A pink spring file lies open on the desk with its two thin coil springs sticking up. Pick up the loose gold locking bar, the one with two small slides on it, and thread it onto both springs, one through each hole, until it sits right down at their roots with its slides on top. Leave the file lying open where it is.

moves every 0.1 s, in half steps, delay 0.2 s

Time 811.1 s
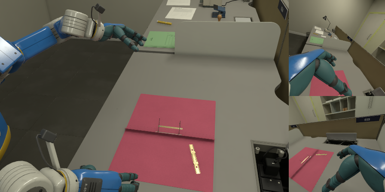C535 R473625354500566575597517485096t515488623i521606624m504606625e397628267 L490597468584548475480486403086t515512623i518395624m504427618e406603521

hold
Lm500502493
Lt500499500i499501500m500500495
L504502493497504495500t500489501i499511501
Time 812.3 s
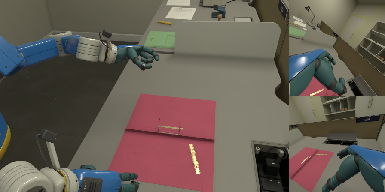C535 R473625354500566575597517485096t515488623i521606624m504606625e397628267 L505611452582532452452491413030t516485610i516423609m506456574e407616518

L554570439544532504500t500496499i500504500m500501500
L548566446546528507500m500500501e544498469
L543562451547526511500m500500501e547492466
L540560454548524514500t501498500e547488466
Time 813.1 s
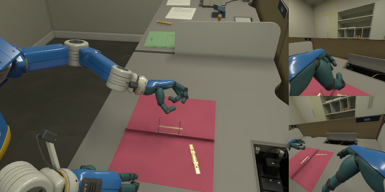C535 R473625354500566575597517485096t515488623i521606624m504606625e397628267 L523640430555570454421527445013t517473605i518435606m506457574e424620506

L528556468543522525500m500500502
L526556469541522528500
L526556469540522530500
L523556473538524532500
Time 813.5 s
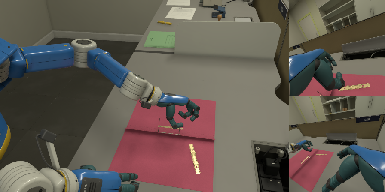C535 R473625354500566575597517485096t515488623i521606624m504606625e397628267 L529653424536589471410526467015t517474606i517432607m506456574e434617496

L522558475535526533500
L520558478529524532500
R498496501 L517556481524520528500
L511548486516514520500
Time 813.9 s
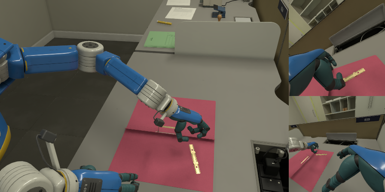C535 R473625354500566575597517485096t515488623i521606624m504606625e397628267 L533665419512599491401511487015t517474607i517432607m506456574e443614483

L506540491e511506463
L501526496e504508482
hold
L500500502
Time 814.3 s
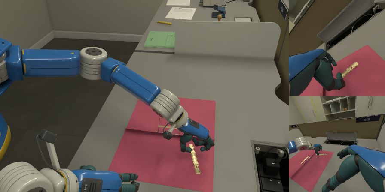C535 R473625353500566575597517485096t515488623i521606624m504606625e397628267 L535675417500600500400500496015t517474607i517431607m506456574e447615471

hold
hold
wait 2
L495496503
L495494503
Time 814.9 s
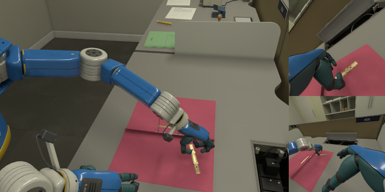C535 R473625353500566575597517485096t515488623i521606624m504606625e397628267 L535676417500600500400500496015t517474607i517431607m506456574e447615470

hold
hold
hold
L498500501
L499512504
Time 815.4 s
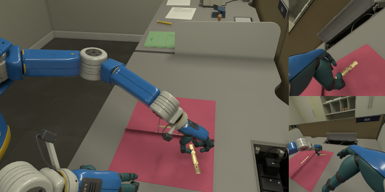C535 R473625354500566575597517485096t515488623i521606624m504606625e397628267 L535676417500600500400500496015t517474607i517431607m506456574e447615471

L499528504
L499538504
L499536504
L498530501
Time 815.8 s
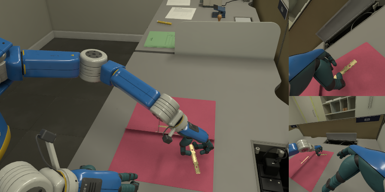C535 R473625354500566575597517485096t515488623i521606624m504606625e397628267 L535680417500600500400500496015t517474607i517431607m506456574e447617470

L498520501
L498510501500500500500
L498506501
L498504501
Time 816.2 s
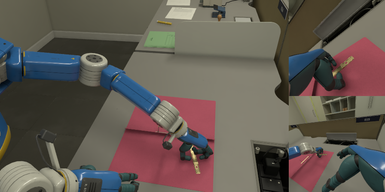C535 R473625354500566575597517485096t515488623i521606624m504606625e397628267 L535685417500600500400500496015t517474606i517432607m506456574e446620469

L498502501
Li500500501
hold
Lt499501500
hold
Li499499501
Lt501495500i500504501
hold
Li501505500
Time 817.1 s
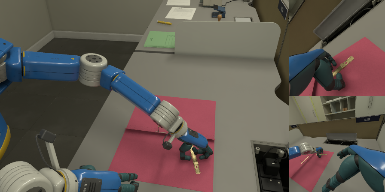C535 R473625354500566575598517485096t515488623i521606624m504606625e397628267 L535685417500600500400500496016t517475606i517432607m506456574e446620469

L498500501i500505500
Lt500499500
L498500501t499503500i500504500
Li500504500
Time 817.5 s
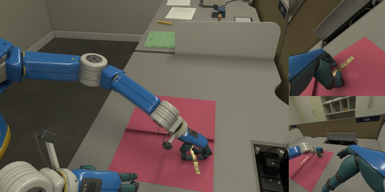C535 R473625354500566575598517486096t515488623i521606624m504606625e397628267 L535685417500600500400500496008t518470606i518437607m506456574e446620469

Lt500503500i501504500
Li500504501
Li500504501
Li500504501
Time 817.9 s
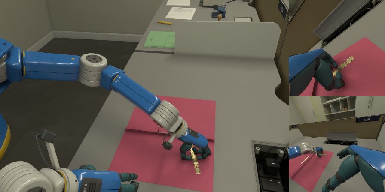C535 R473625354500566575598517486096t515488623i521606624m504606625e397628267 L535685417500600500400500496009t517473606i518441607m506457574e446620469

Li501505500
Li501505500
Lt500497499i500501499m500500499
Lt500495499i500502499m500500497
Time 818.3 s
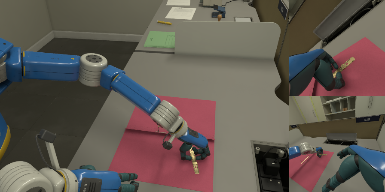C535 R473625353500566575598517486096t515488623i521606624m504606625e397628267 L535685417500600500400500496007t517473606i519445608m506457574e446620469

hold
Lt500497499m500500497
Lm500500497
Lm500500497
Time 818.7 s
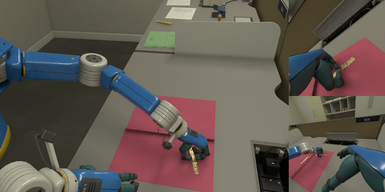C535 R473625353500566575598517485096t515488623i521606624m504606625e397628267 L535685417500600500400500496005t517471607i519445608m506456572e446620469

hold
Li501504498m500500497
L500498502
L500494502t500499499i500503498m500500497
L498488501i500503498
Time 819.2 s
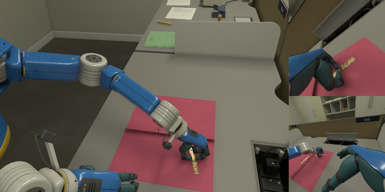C535 R473625353500566575598517485096t515488623i521606624m504606625e397628267 L535685417500600500400500496005t517471607i519445608m506456568e446620469

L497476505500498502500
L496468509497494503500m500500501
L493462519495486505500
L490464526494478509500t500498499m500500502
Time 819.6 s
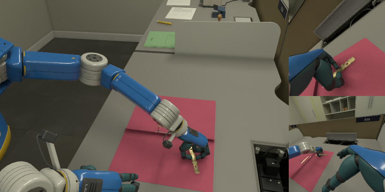C535 R473625354500566575597517486096t515488623i521606624m504606625e397628267 L535683418499600500400499495005t517471607i519445608m506456565e446619470

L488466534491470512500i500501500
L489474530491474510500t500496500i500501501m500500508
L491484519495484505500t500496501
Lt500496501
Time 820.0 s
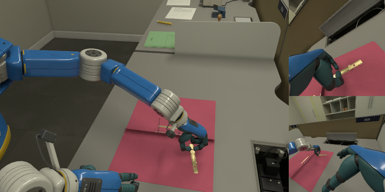C535 R473625354500566575598517486096t515488623i521606624m504606625e397628267 L534678421495600496401495485002t517469606i519448607m507456567e446616472

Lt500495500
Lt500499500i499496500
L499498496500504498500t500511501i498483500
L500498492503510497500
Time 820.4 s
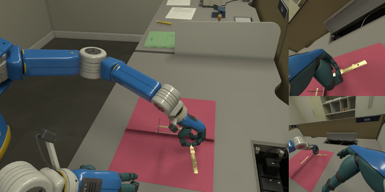C535 R473625354500566575597517485096t515488623i521606624m504606625e397628267 L533675424493599492404491475000t517464607i519449608m507457574e446616474

L501500486503520495500
L502502482506528491500t500503499
L503504480507530489500
L503506480506528491500
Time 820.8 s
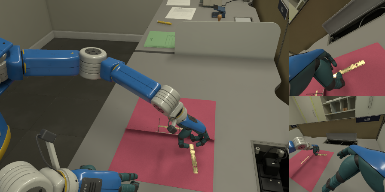C535 R473625354500566575597517485096t515488623i521606624m504606625e397628267 L533675422494600494402493481014t517474607i517433608m507456574e446616473

L501508486506522493500
L500508492503512497500
L499504496500506498500
hold
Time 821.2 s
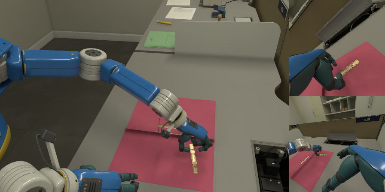C535 R473625354500566575597517485096t515488623i521606624m504606625e397628267 L534677419499600499400499499015t517474606i517432608m507456574e446617473

hold
hold
L498506500
L500518500500498500500
L498528500
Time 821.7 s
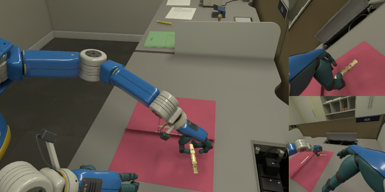C535 R473625354500566575597517485096t515488623i521606624m504606625e397628267 L534678418500600500400500503015t517474606i517432608m507456574e446618473

L498530500
L498526501
L500518502
L500510500
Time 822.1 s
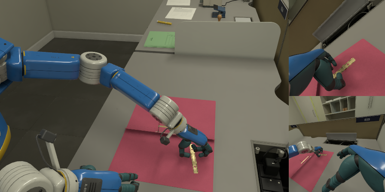C535 R473625354500566575597517485096t515488623i521606624m504606625e397628267 L534682418500600500400500502015t517474606i517432608m507456574e446620471

L498506501
L498504501
L498502501t500501500
Li500499501
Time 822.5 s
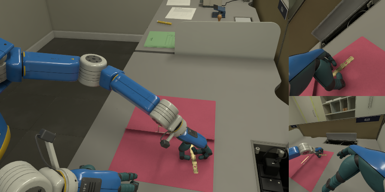C535 R473625354500566575598517486096t515488623i521606624m504606625e397628267 L535685418500600500400500502015t517474606i517432607m507456574e446622471

hold
Lt499501501
Li499498502
hold
Lt500495500i500504501
L498502501t501495500
L498500501i501505500
Lt501497500i501505500
Li500504500
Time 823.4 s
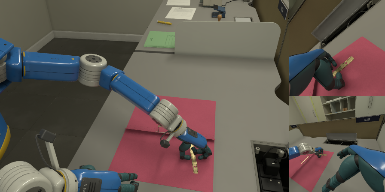C535 R473625354500566575598517485096t515488623i521606624m504606625e397628267 L535685418500600500400500502011t517472606i517435607m507456574e445622471

Li500504501
Lt500498500i500504501
Lt500497500i501504500
L498502501t500496500i501505500
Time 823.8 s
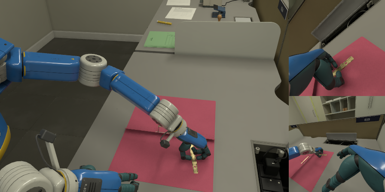C535 R473625354500566575598517486096t515488623i521606624m504606625e397628267 L535685418500600500400500502006t518469606i518439607m507456574e446622471

Lt500499500i500501500
L498500501t500499499i500502499m500500499
Lt500497498i500503498m500500497
hold
Li501504498m500500497
Lm500500497
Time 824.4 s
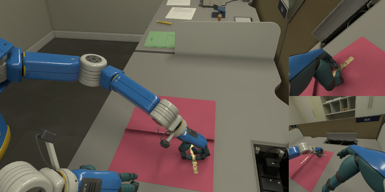C535 R473625353500566575598517485096t515488623i521606624m504606625e397628267 L535685417500600500400500502003t518467607i518442608m507456573e446622471

Lm500500497
Lt500497498m500500497
L498498501
L498494501i500504499m500500497
L498488501
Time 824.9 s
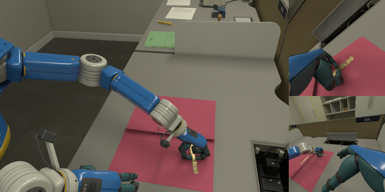C535 R473625354500566575598517485096t515488623i521606624m504606625e397628267 L535685418500600500400500502003t518467607i519442608m507456568e446622471

L499478506500498500500t500498499i500503499
L496470507498494501500m500500501
L495466513495488505500
L491464522494480509500m500500502
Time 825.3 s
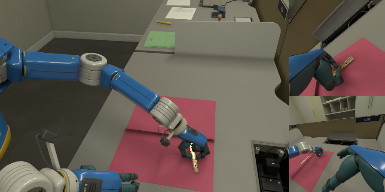C535 R473625354500566575597517486096t515488623i521606624m504606625e397628267 L535684418500600500400500501003t518467607i518442609m507456566e446621471

L490464533491472510500
L487468536490466514500
L487472536490464514500
L487474536489464514500
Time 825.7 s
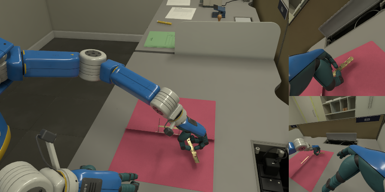C535 R473625354500566575597517486096t515488623i521606624m504606625e397628267 L533676422495600494401494486003t518467607i518442608m507456568e445618474

L487478536489464514500
L487482536488464516500
L487484536490464516500
L488484534490464514500
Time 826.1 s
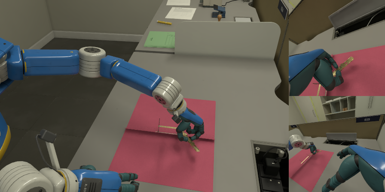C535 R473625354500566575597517486096t515488623i521606624m504606625e397628267 L530672429487598484409482463003t518467607i518442608m507456568e445616476

L486486534490464514500e499488506
L486486534489464514500
L485488536489464514500
L485488536489464514500
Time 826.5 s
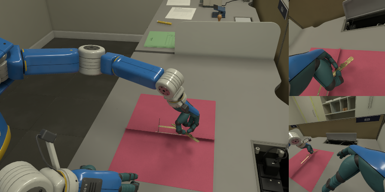C535 R473625354500566575597517485096t515488623i521606624m504606625e397628267 L528670435483595473423470443003t518467607i518442608m507456568e445615478

L485490538490464516500
L485490538490464516500
L485492538489464514500
L483492539489464514500
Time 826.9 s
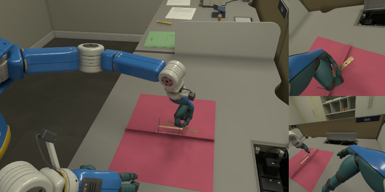C535 R473625354500566575597517485096t515488623i521606624m504606625e397628267 L525668442481590462443458429003t518467607i518442608m507456568e444614480

L479494544489464514500
L476496548490464514500
L476500550491470512500
L474504547493476511500
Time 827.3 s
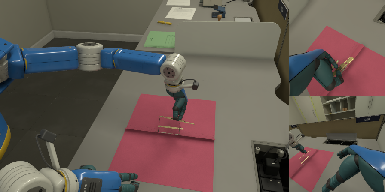C535 R473625354500566575597517486096t515488623i521606624m504606625e397628267 L522667449484585450466448421003t518467607i518442608m507456568e442614483

L477510536494486507500
L483514519
L488512505
hold
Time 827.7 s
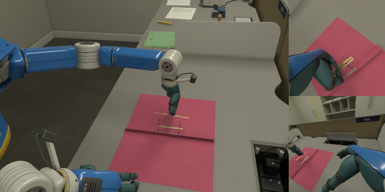C535 R473625354500566575597517485096t515488623i521606624m504606625e397628267 L518668457487582444481443420003t518467607i518442608m507456568e439615488

hold
L499498498503498495500
L497500495505498489500e488498516
L496502493503498488500
